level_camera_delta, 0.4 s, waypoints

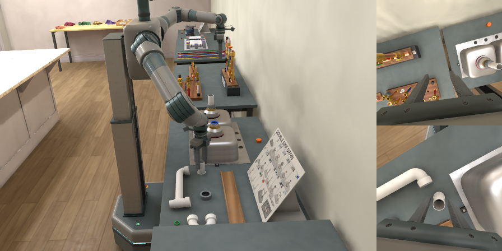R 30 931 1529, -1 100 0, 58 0 81, 55. L 204 558 2350, 0 100 0, -10 0 -99, 67. Base. Camera 984, -2 42 91, 100 4 0

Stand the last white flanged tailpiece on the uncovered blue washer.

R500503500501500499460 L500500500500500500500 B500500500
